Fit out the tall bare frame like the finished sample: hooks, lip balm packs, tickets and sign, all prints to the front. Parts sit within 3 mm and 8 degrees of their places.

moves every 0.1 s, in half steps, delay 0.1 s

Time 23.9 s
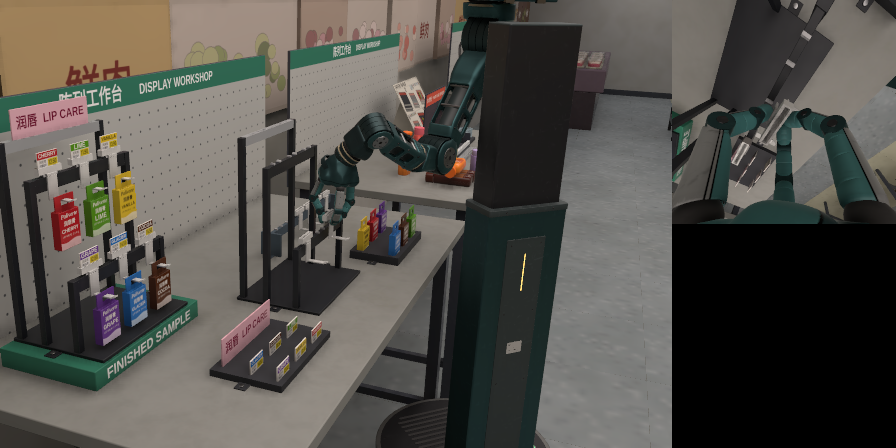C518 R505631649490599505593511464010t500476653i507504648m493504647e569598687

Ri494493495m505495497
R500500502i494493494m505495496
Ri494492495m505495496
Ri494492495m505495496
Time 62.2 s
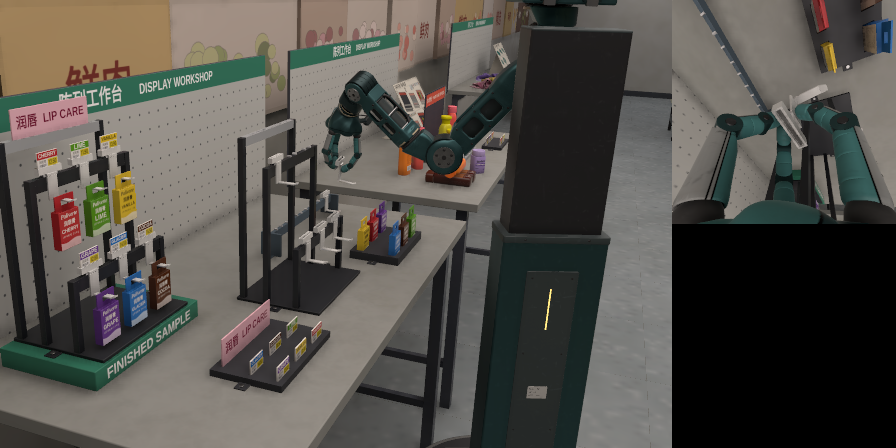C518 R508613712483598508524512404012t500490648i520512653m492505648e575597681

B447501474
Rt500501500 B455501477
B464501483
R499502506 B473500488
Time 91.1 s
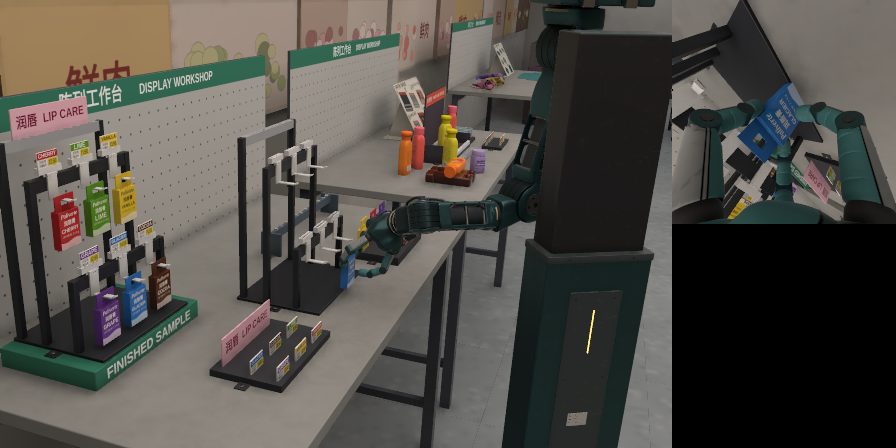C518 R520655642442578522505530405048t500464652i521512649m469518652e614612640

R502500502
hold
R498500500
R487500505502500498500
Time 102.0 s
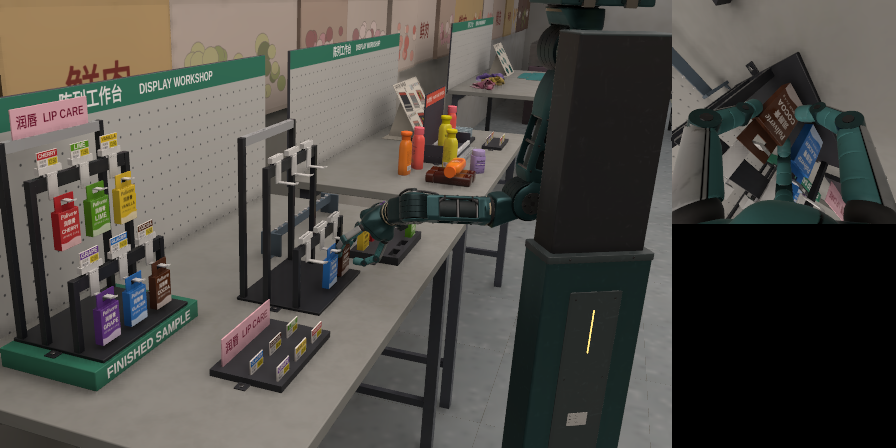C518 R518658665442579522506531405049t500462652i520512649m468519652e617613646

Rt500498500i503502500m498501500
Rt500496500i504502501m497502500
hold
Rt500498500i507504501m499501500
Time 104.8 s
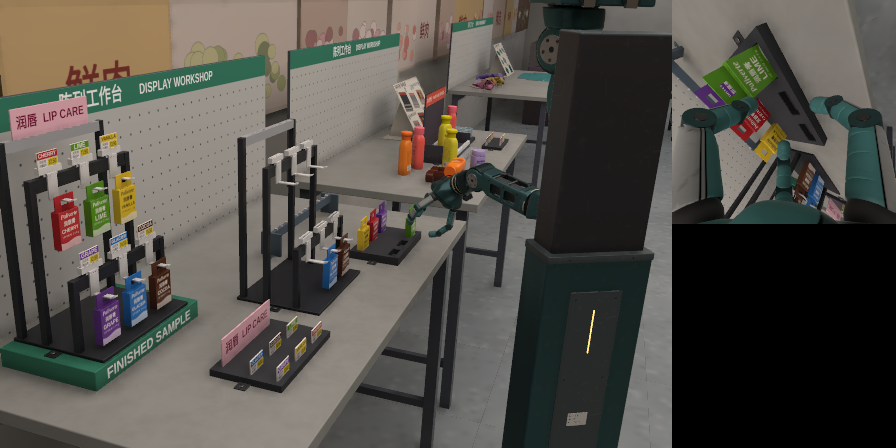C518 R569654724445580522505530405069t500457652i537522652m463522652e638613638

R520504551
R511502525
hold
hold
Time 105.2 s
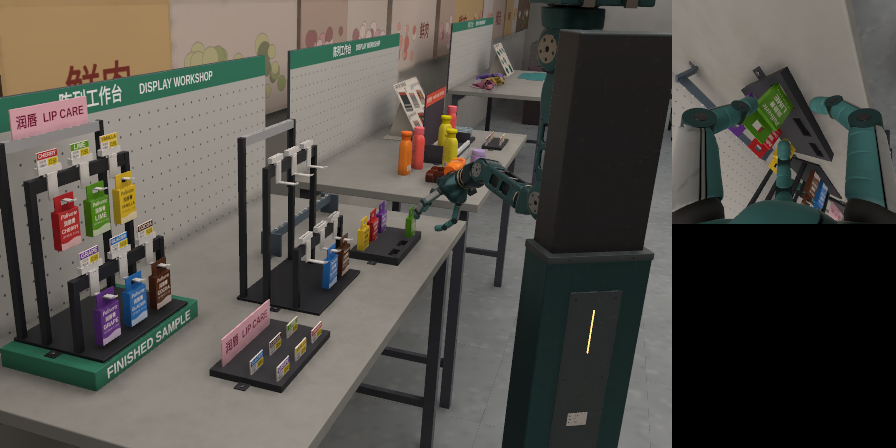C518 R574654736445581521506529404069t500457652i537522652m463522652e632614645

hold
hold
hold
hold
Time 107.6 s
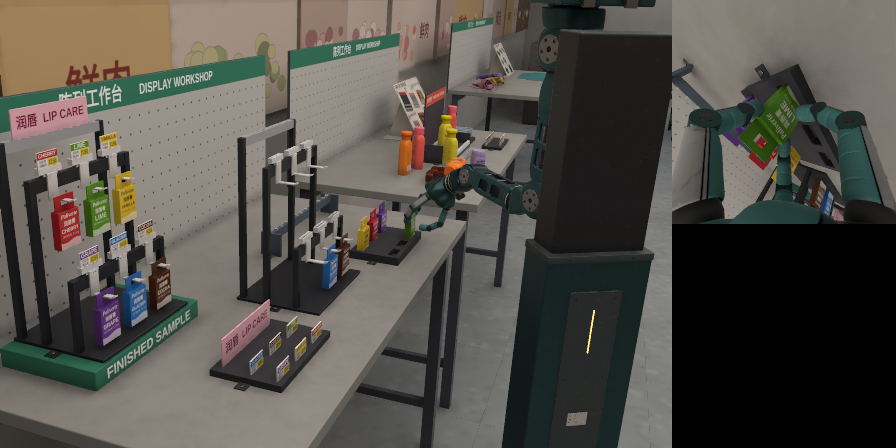C518 R567658738445581521507529405048t500464652i521512649m468518652e630614651

R490464483
R476460461
R462456443
R454456428
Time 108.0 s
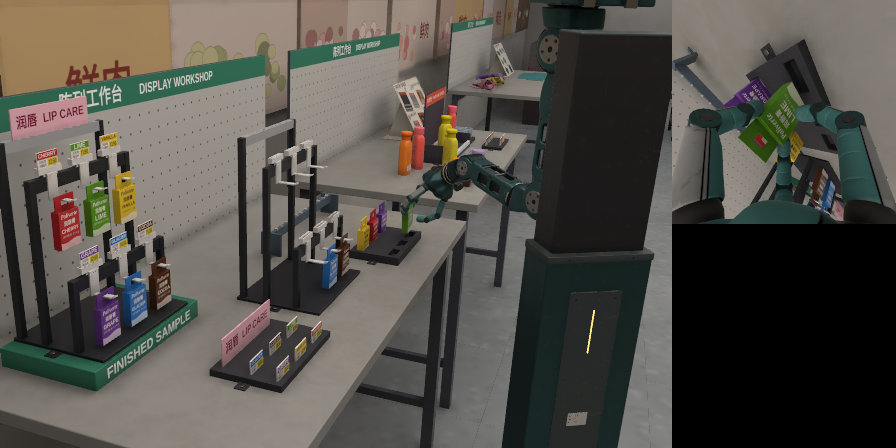C518 R563650732445581521507529405048t500464652i521512649m468518652e631614649

R450456424
R449458422500500502500
R447458421
R449460422500498502500
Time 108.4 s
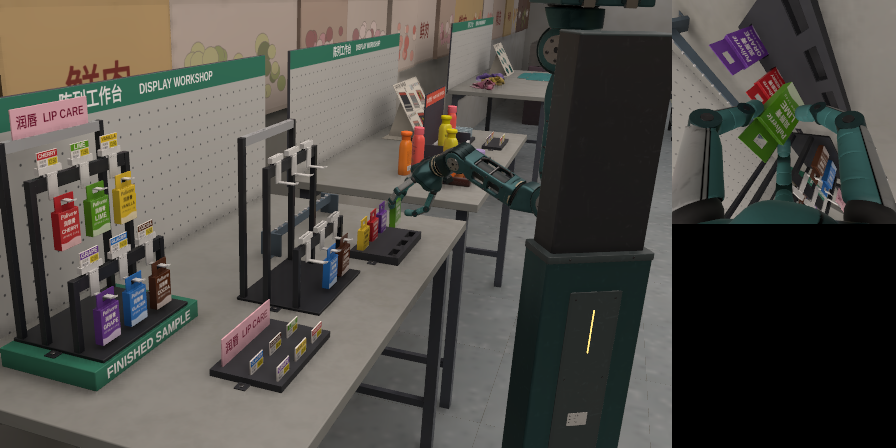C518 R552640715445581521506530405048t500464652i521512649m468518652e634614645

R449460420
R447462419
R447462421500500500500
R447462421
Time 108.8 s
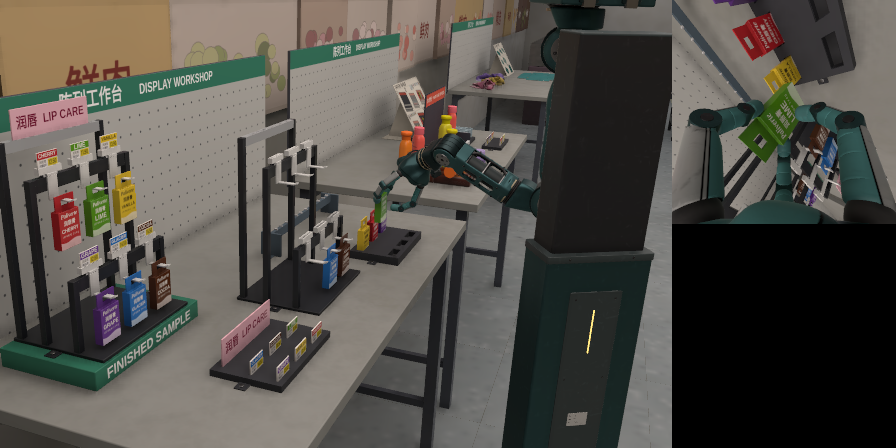C518 R541631698444580522506530405047t500464652i521512649m468518652e633614648

R445462419
R445464419500498502500
R447464421m511493497
R445464421
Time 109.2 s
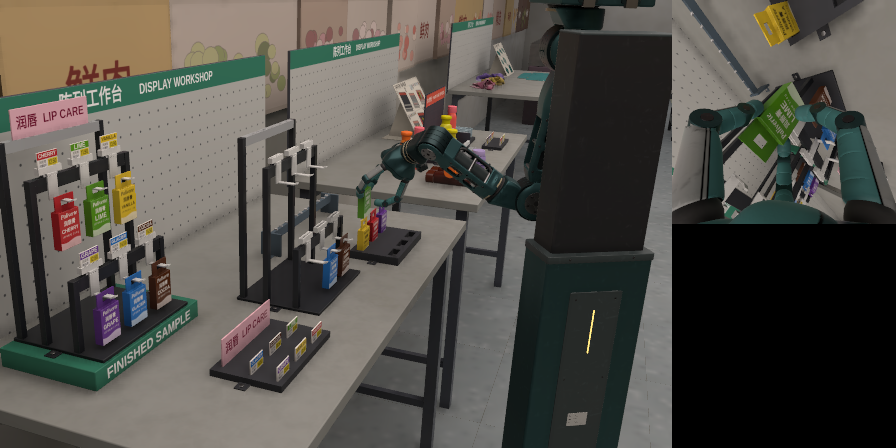C518 R529623680444580522506531405047t500464652i521512649m468518652e622614649

R443468421
R438472423500500502500
R436474424
R436476426500500502500
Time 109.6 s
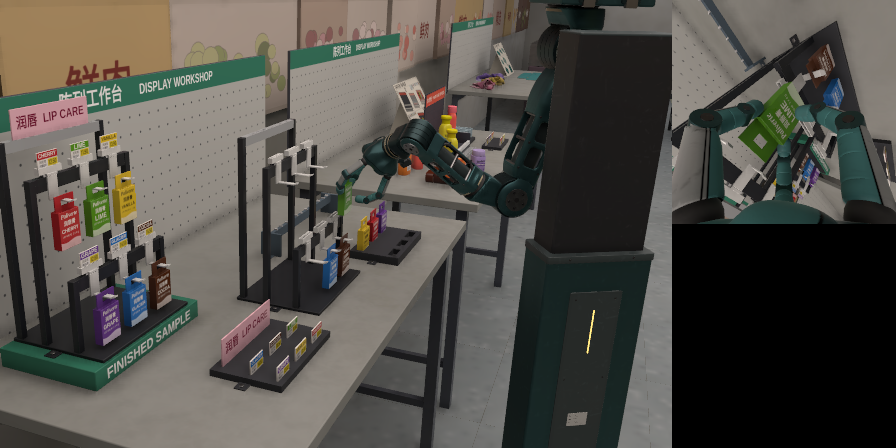C518 R516616663443579523506531405047t500464652i521512649m468518652e607611644

R437480430
R450486446500498502500
R466490464
R484494482
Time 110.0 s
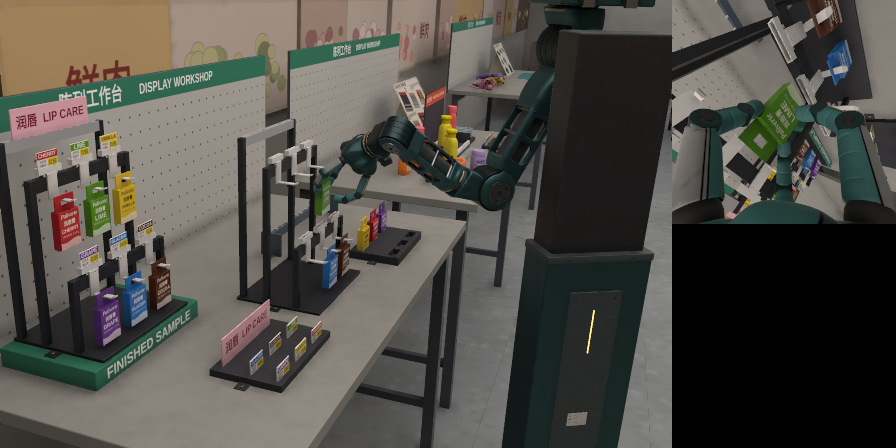C518 R503613649442578523506532405047t500464652i521512649m468518652e594605637

R496498496
hold
hold
hold
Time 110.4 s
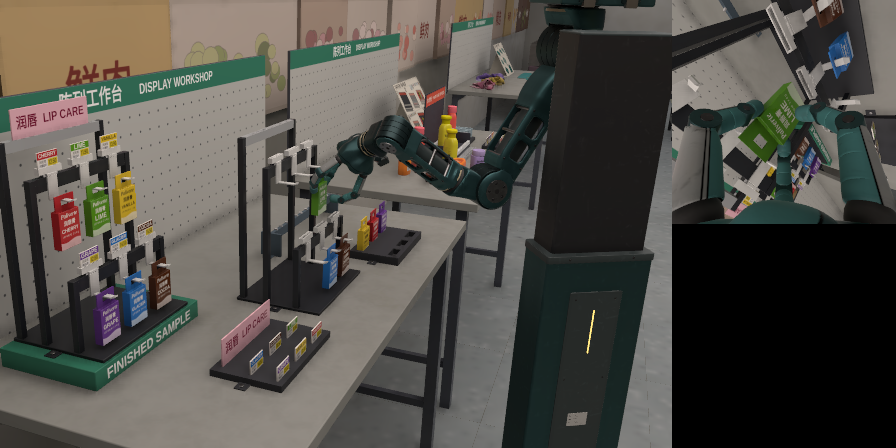C518 R502612648442578522506531405047t500464652i521512649m468518652e592604636

R487498507498502500500
R474496513496502498500
R470498513
R473500511t500508498m511492496
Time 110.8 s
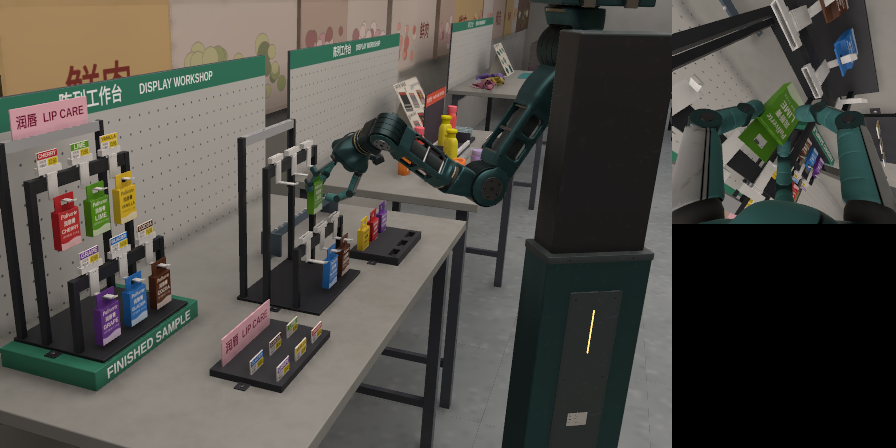C518 R499612650443579522505530405047t500464652i521512649m468518652e589602636

R475502511m511492496
R477502509500500500500m511492496
R483506506m510493497
R489510505m510493497
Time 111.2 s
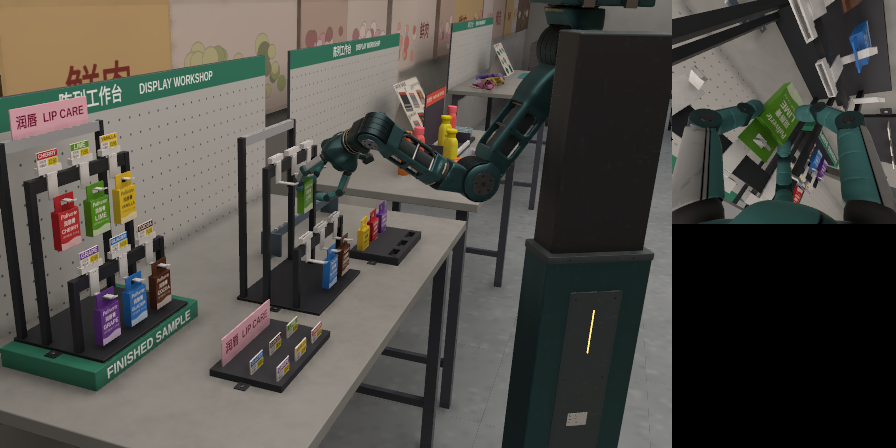C518 R493612652443580521505530405047t500464652i521512649m469518652e585600637

Rm510493497
Rm510493497
Rm510492497
Rm510492497
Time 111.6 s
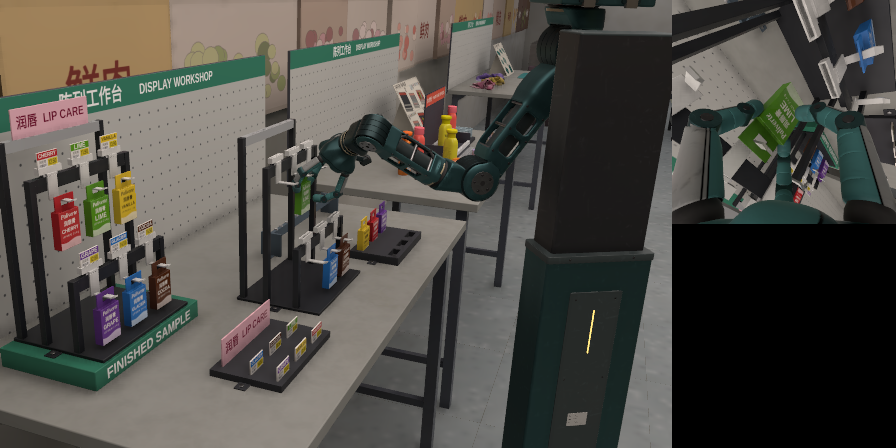C518 R492613652443579522505530405047t500464652i521512649m469518652e585600637

R500502500t500506499m508494498
Rt500502500m503498500
Rt500499500m499500500
Rt500499500i501501500m499501500
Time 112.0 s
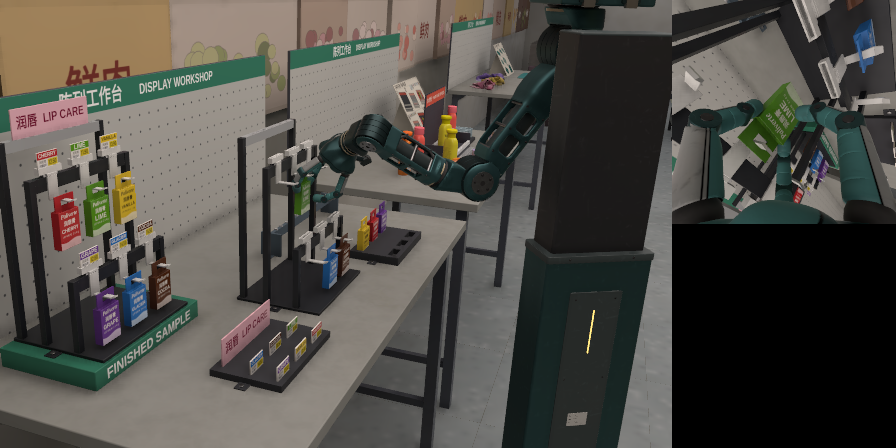C518 R492613652443579522505530405049t500463652i521512649m468518652e585600637

Rt500498499i502501500m499501499
Ri503502500m498501499
Rt500496500i504502501m497502500
Rt500497500i503502500
Rt500499500i506504501m499501500
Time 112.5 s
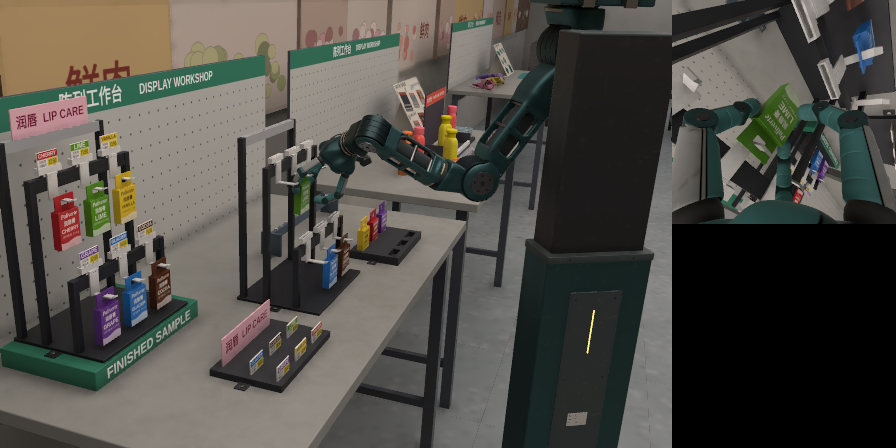C518 R492614652443580522505530405056t500459652i524514650m465520652e585600637

Rt500501500i509505502
R500500500i509505502
Ri507504502m500500501
hold
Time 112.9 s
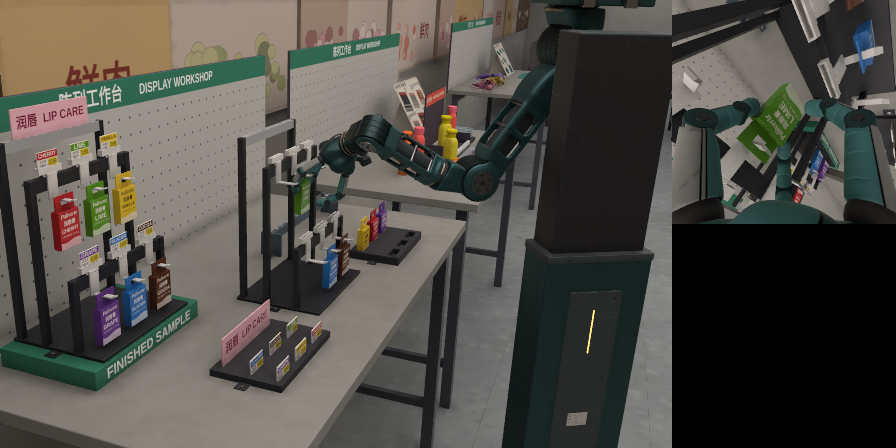C518 R492614652443579522505530405063t500459652i532519652m464521652e585600637

Rt500499501
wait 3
R515490494
R529484489t500498499i503502500m498501499
R539488492
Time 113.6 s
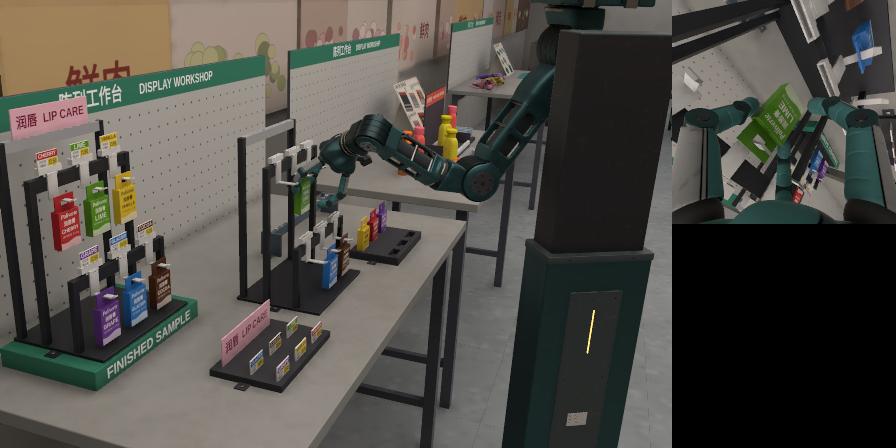C518 R493613652443579521505530405065t500458653i535520652m464521653e585600637

R542498499t500499500i502501500
R551518516502502500500m499500500
R558538535
R558548553
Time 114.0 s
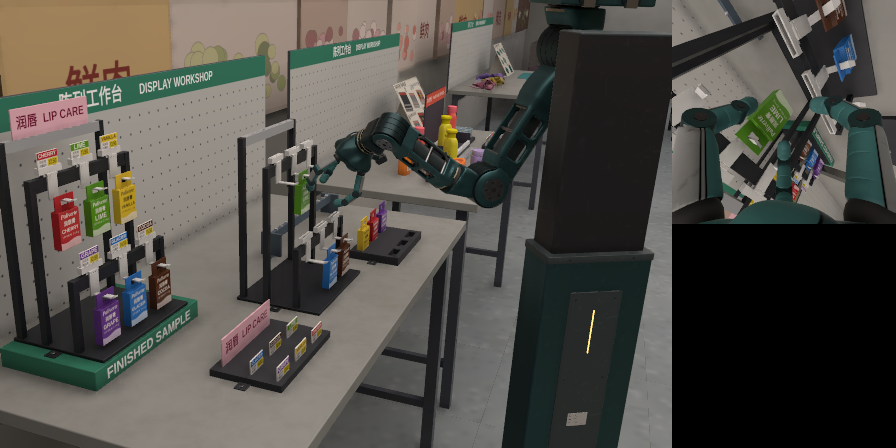C518 R503613652443579522505530405070t500457652i537521652m462522652e593604638

R557550565
R555550569500498498500
R552550570
R550552570
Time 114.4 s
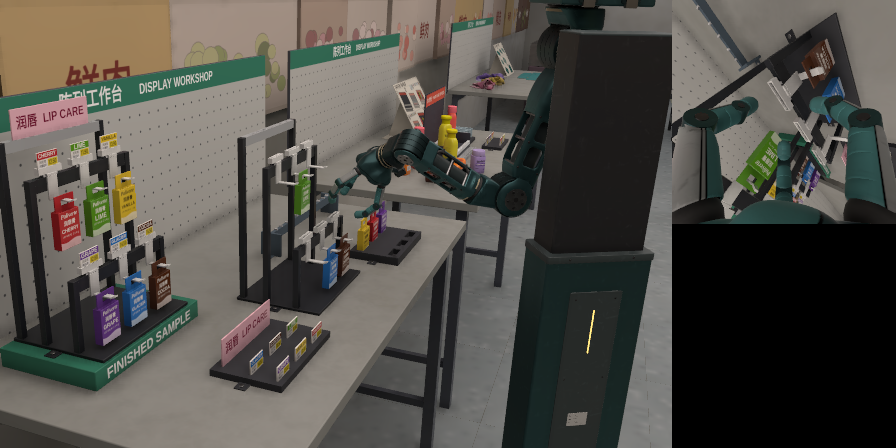C518 R515624665444580522506530405069t500457653i537521652m462522652e608611645

R548552570500500500500
R546554570
R544554571500500498500
R542554573
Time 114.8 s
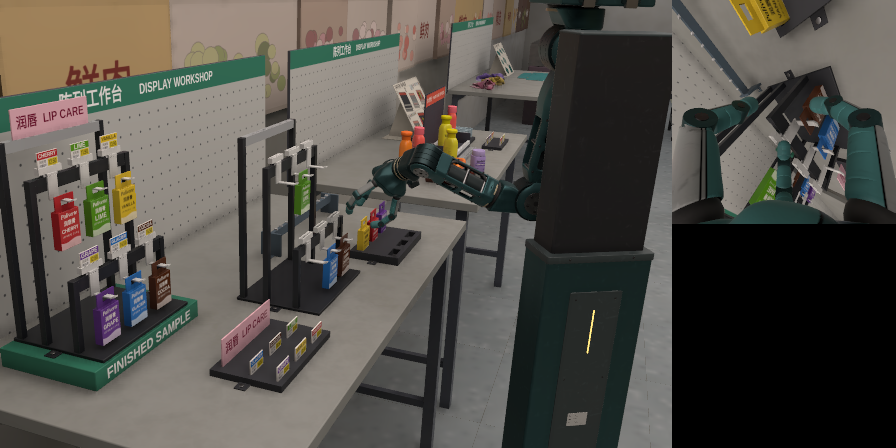C518 R526635681444580521506530405069t500457653i537521652m462522652e623614649

R540552575500502498500
R538552575
R532550570
R526540555500500498500
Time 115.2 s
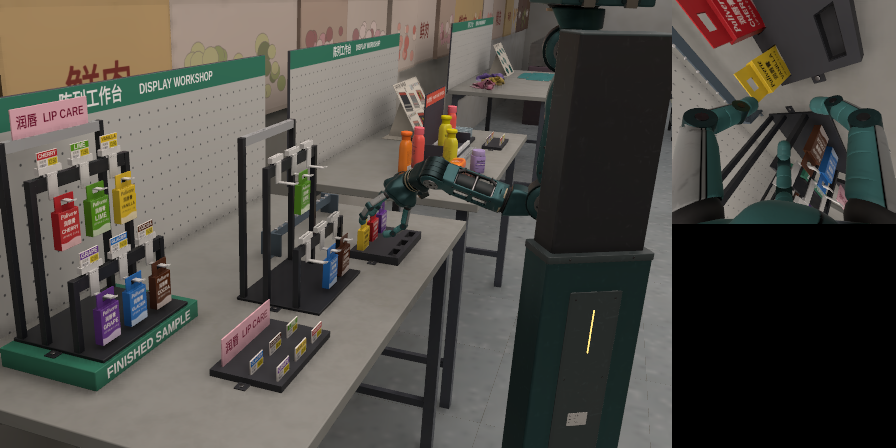C518 R535647697445581521506529405069t500457653i537521652m462522652e631614648

R518526538
R508512519
R501504506
hold
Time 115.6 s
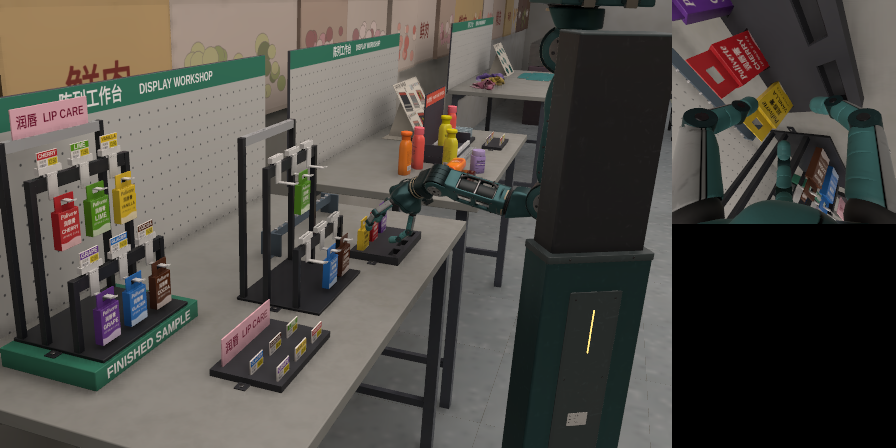C518 R539654706445581521507529405069t500457653i537521652m462522652e631614648

hold
hold
hold
R489508505500498500500
R479518510
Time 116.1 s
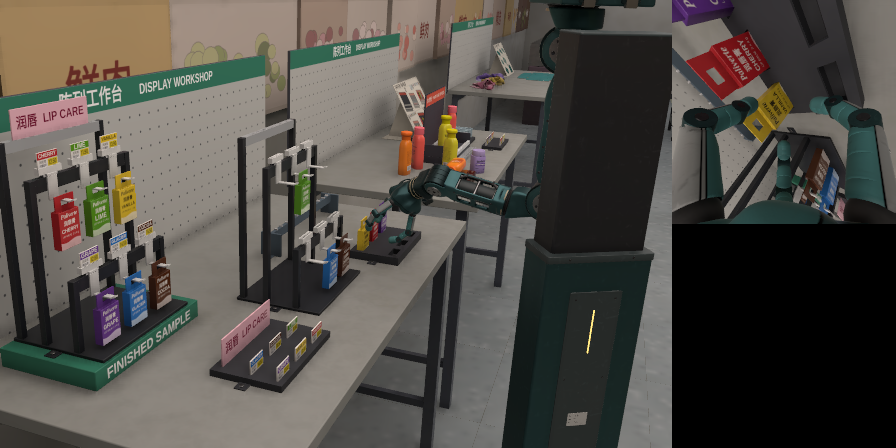C518 R539654706445581521507529405069t500457653i537521652m462522652e631614648

R475522511
R475520509t500503500i498499500m502499500
R477516507t500509500i493496500m507496500
R483512506t500511500i490494500m510494500
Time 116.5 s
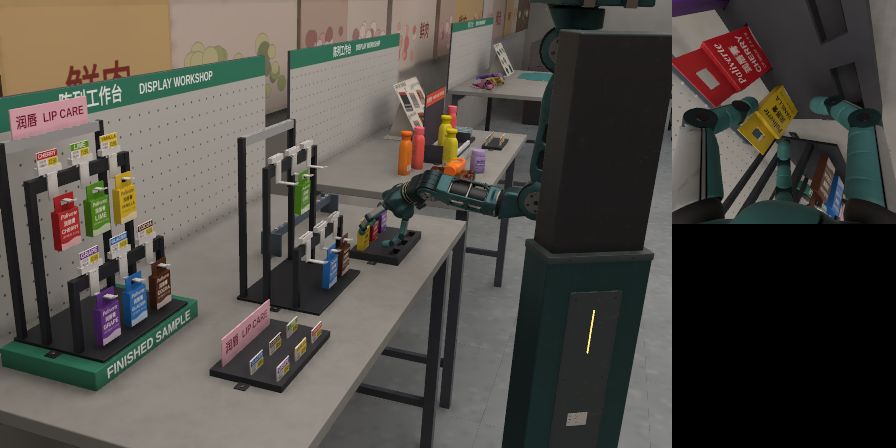C518 R534658708445581521507529405069t500457653i537521652m463522652e626614651

R492508503t500503499i497498499m503498499
Rt500505498i495497498m506497498
Rt500508497i493496497m510494497
Rt500509498
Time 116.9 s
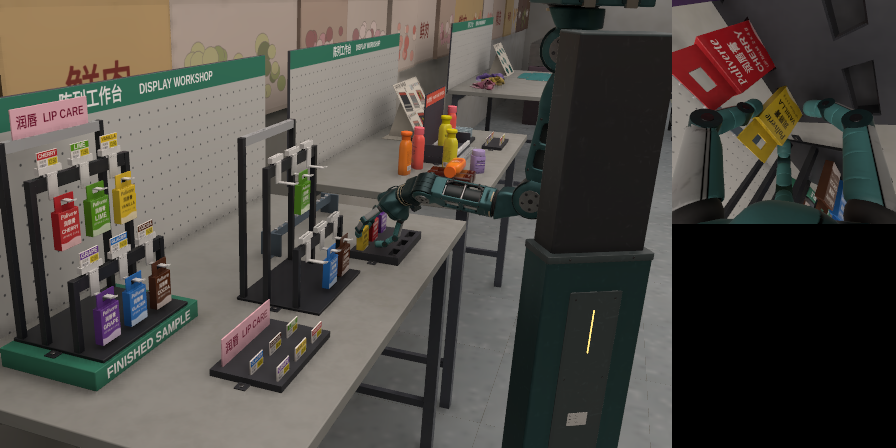C518 R532660709445581521507530405057t500463652i530517652m467519652e624614652

Rt500510498i493496499m511494498
hold
R500500500
R500488500
